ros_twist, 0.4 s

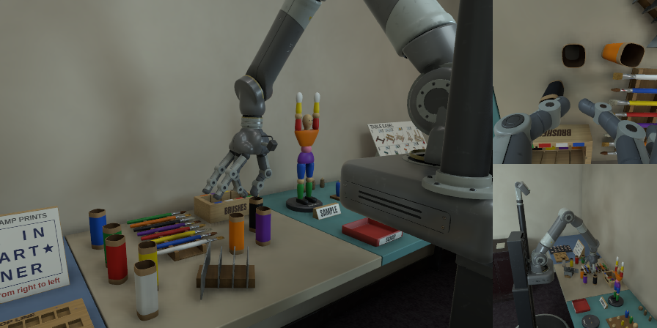R 526 150 137, -1 5 -100, -10 99 5, 11, tips 0 -19 176, 30 116 164, 0 15 178, -30 116 164. Base. Camera -312 592 403, 87 -45 -20, -46 -89 0

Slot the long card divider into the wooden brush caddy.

twist: {linear: {x: -0.069, y: 0.077, z: 0.010}, angular: {x: -0.01, y: 0.00, z: -1.29}}
gripper: {position: 0.011}
thumb: {thumb_x: 0.000, thumb_y: 0.000, thumb_z: 0.000}
index: {index_x: 0.000, index_y: 0.009, index_z: -0.005}
middle: {middle_x: 0.000, middle_y: 0.000, middle_z: 0.000}
ring: {ring_x: 0.000, ring_y: 0.008, ring_z: -0.007}
cmd_vel: {linear: {x: 0.000, y: 0.000}, angular: {z: 0.000}}
